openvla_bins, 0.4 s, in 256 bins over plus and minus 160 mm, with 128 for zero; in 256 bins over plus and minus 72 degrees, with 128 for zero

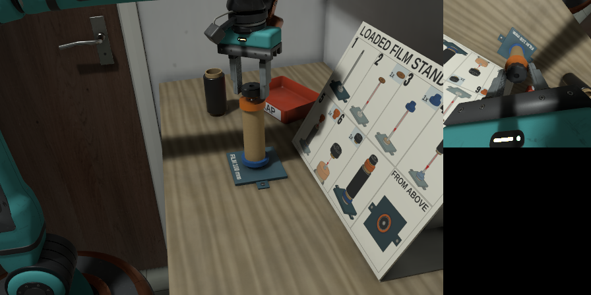R 57 -113 835, 8 85 53, -85 -22 48, 48. Camera 1391, -8 -85 -53

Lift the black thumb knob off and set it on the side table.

128 128 128 135 199 172 111
